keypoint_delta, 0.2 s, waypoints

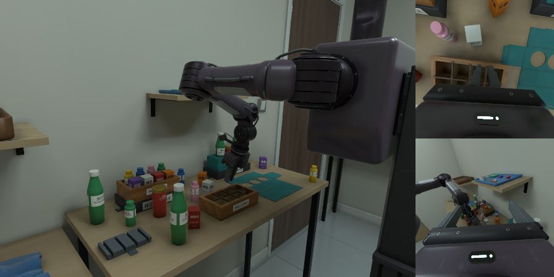R 373 15 1148, -97 7 -23, -23 9 97, 110. L 96 365 971, -23 95 22, 70 1 71, 15. Base. Camera 458, 1 20 98, 100 -3 0

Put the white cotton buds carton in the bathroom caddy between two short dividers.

R500500500500500500500500500 L481488509500492540455491474 B500500500
